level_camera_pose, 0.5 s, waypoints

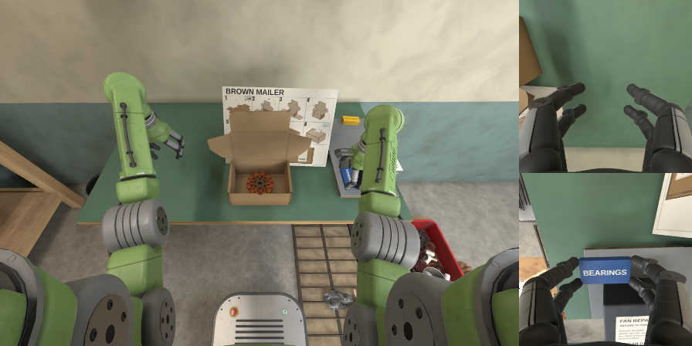R 324 613 426, 0 100 1, 0 -1 100, 73, tips 18 -45 147, 18 44 147, -18 44 147, -18 -45 147. L -311 527 465, -1 99 14, -100 0 -1, 60, tips 18 38 147, 18 -38 146, -18 -38 146, -18 37 146. Base. Head 0 54. Camera 695, 0 81 58, 100 0 0
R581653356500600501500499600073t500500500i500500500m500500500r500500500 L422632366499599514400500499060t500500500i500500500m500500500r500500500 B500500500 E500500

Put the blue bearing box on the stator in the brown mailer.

R581638356503599510495490599058t500509499i500481498m500481498r500523497
